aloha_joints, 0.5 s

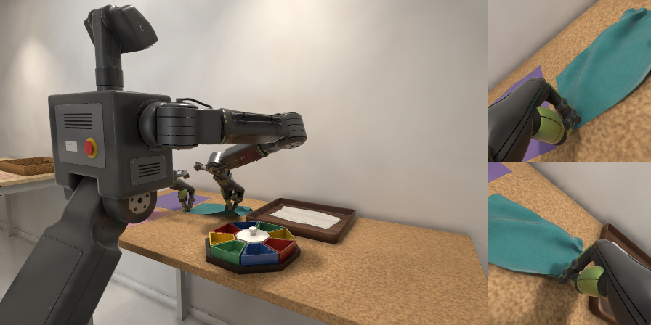R joints 89 31 -116 117 -145 69 -75, 449 -71 45, 1 5 -100, 100 2 1, 0, tips 13 58 120, 23 45 124, 6 65 123, -10 43 56, -22 42 51. L joints 26 36 -49 120 14 -82 57, 439 131 12, 3 -5 -100, -100 1 -3, 0, tips 13 -44 120, 22 -42 123, 6 -53 122, -10 -43 56, -22 -41 51. Torso joints 414. Base. Camera -447 -693 386, 84 52 -14, 53 -85 1
[0.456, 0.635, -0.860, 2.100, 0.245, -1.427, 1.002, 0.00, 0.013, -0.044, 0.120, 0.022, -0.042, 0.123, 0.006, -0.053, 0.122, -0.010, -0.043, 0.056, -0.022, -0.041, 0.051, 1.547, 0.534, -2.023, 2.047, -2.527, 1.211, -1.302, 0.00, 0.013, 0.058, 0.120, 0.023, 0.045, 0.124, 0.006, 0.065, 0.123, -0.010, 0.043, 0.056, -0.022, 0.042, 0.051, 0.414, 0.000, 0.000, 0.000]

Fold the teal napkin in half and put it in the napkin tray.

[0.462, 0.631, -0.855, 2.107, 0.253, -1.438, 1.002, 0.00, 0.019, -0.063, 0.110, 0.018, -0.032, 0.117, 0.005, -0.043, 0.117, -0.010, -0.042, 0.056, -0.021, -0.041, 0.051, 1.547, 0.534, -2.023, 2.048, -2.527, 1.212, -1.302, 0.00, 0.020, 0.079, 0.106, 0.017, 0.030, 0.116, 0.005, 0.055, 0.119, -0.010, 0.043, 0.056, -0.022, 0.042, 0.051, 0.414, 0.000, 0.000, 0.000]
